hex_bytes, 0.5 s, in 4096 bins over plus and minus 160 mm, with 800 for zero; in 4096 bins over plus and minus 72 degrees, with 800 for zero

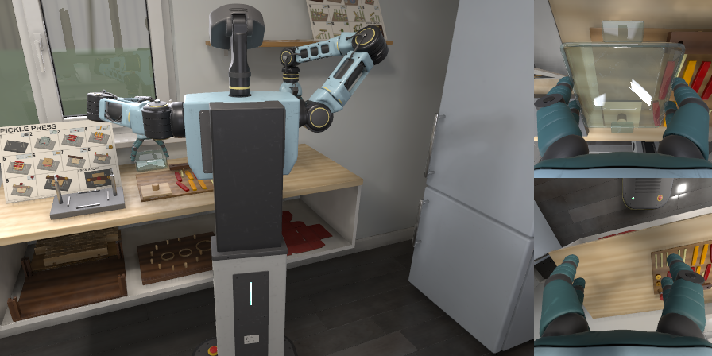R 90 339 1438, 0 100 0, -99 0 -17, 112, tips 19 -66 131, 19 66 131, -19 66 131, -19 -66 131. L -500 538 1544, 0 100 0, 93 0 37, 112, tips 19 69 129, 19 -71 128, -19 -71 128, -19 70 129. Base. Camera 656, 0 38 92, 100 -1 0

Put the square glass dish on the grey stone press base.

8028007FF80080080000080080080080080080080080080080080080059942C544800800800062800800800800800800800800800800800800800800800
